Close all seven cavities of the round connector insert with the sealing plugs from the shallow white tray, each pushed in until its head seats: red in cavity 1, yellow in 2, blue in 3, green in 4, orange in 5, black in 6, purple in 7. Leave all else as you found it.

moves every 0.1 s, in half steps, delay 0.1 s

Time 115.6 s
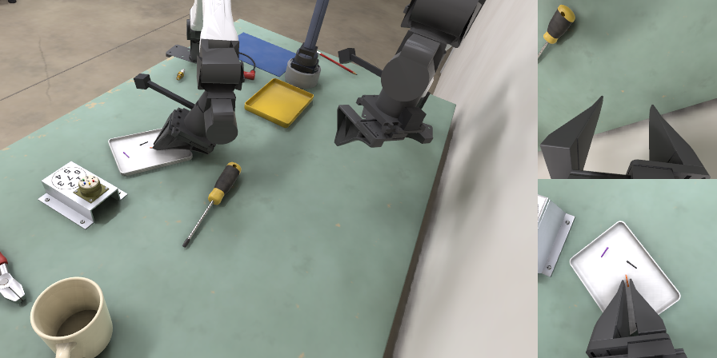C546 R457638397454588509499489599009 L555600374493599489593511535075

hold
hold
R503516503503500497503
R503516503501500499503
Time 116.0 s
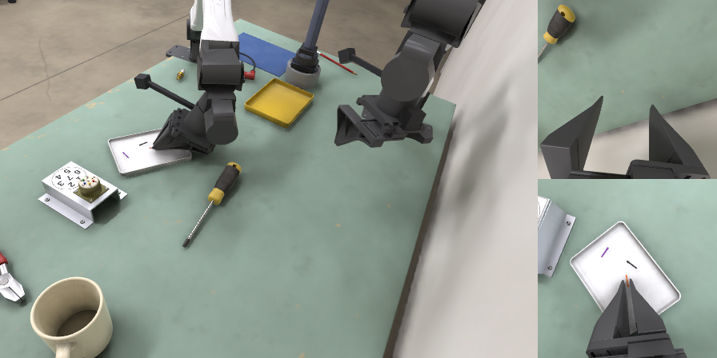C546 R456638397453588509499489599009 L555600374493599489593511535075

R505516503501500499494
hold
hold
hold
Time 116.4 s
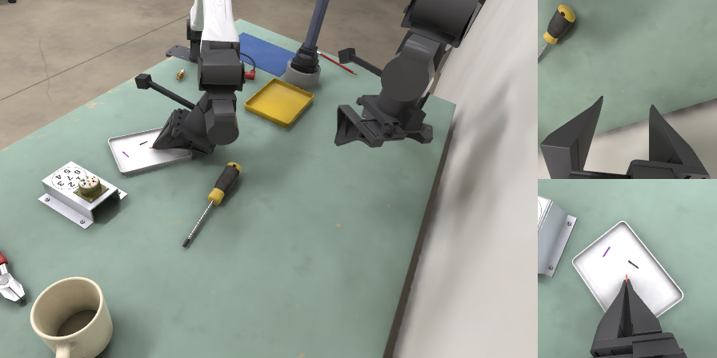C546 R456638397452588508499490599003 L555600374493599489593511535075

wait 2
R501492499497506497497
R498472489488512495500
R493456468468524485500
R483446448448540477506
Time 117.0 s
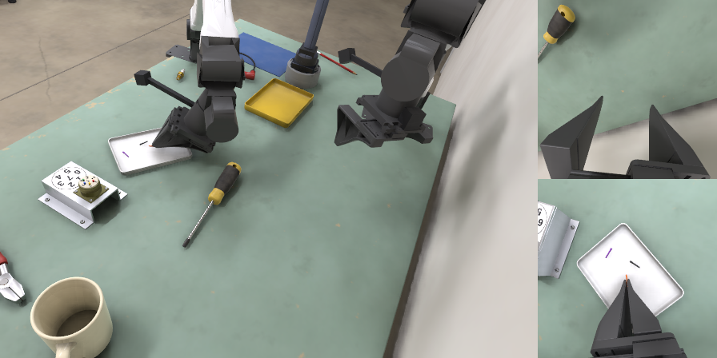C546 R456635395454589507504494600002 L555600374493599489593511535075

R473440425430554466500
R469438410418564458500
R463438407414568448500
R459438408414570440500
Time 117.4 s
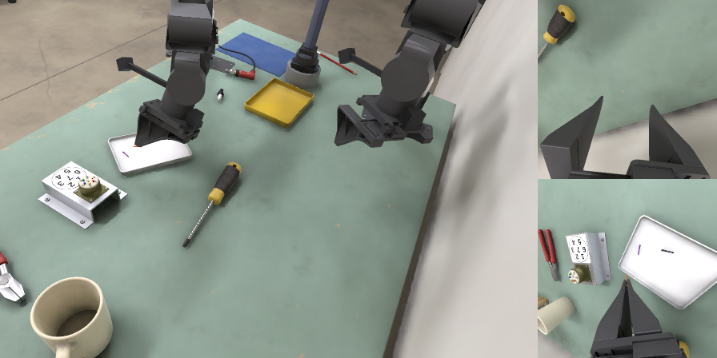C546 R451626381474594476544533583002 L555600374493599489593511534075

R456446414422562436500
R455456419429556435500
R459472432442546437500
R464486444451540439500
